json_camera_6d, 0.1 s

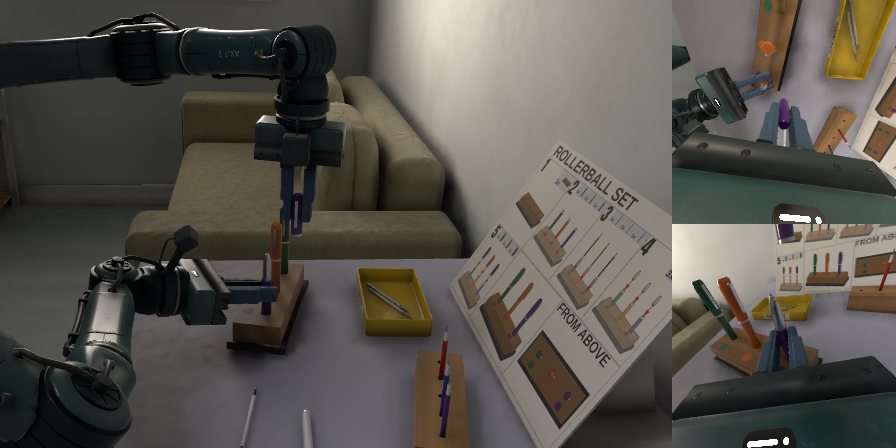R -99 94 968, 87 5 48, 44 35 -83, 13. L -51 -18 915, -6 92 39, 99 10 -7, 15. Base. Camera 548, 5 -92 -39
{"right": {"position": [-0.099, 0.094, 0.968], "rotation": [0.211, -0.935, -0.285, 0.438, 0.351, -0.828], "gripper": 0.013}, "left": {"position": [-0.051, -0.018, 0.915], "rotation": [0.104, -0.385, 0.917, 0.993, 0.098, -0.071], "gripper": 0.015}, "base": [0.000, 0.000, 0.000]}

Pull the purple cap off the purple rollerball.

{"right": {"position": [-0.098, 0.094, 0.968], "rotation": [0.210, -0.936, -0.282, 0.437, 0.348, -0.829], "gripper": 0.000}, "left": {"position": [-0.011, 0.011, 0.922], "rotation": [0.104, -0.388, 0.916, 0.993, 0.092, -0.074], "gripper": 0.000}, "base": [0.000, 0.000, 0.000]}
